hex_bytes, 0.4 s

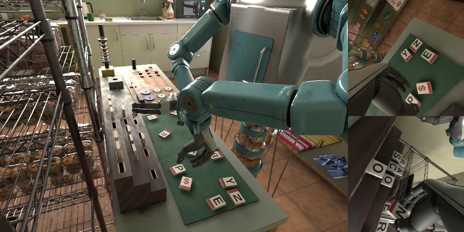R -114 339 585, -100 5 6, -7 -42 -90, 28, tips 14 23 124, 21 66 125, 5 67 125. L 52 414 413, -50 87 0, -82 -47 -32, 38, tips 15 -20 125, 21 -73 126, 4 -73 126. Base. Camera 501, 1 53 85, 100 -3 0

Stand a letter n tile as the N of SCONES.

88487482C618751650DBD80080080080080080080080080084579E8A8A7D837A759BE800800800800800800800800800800800800
